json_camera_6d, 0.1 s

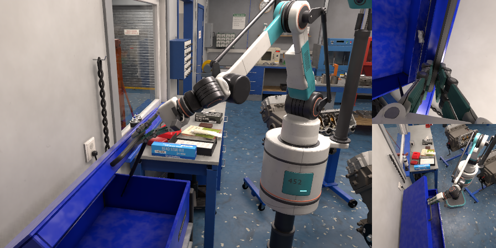R -141 34 894, -82 50 29, -55 -81 -18, 13. Camera 1775, 1 -94 -34
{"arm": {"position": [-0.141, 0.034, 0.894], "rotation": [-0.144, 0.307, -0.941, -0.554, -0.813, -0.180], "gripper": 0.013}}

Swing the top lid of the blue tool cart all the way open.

{"arm": {"position": [-0.189, -0.009, 0.888], "rotation": [-0.115, 0.291, -0.950, -0.489, -0.849, -0.201], "gripper": 0.000}}
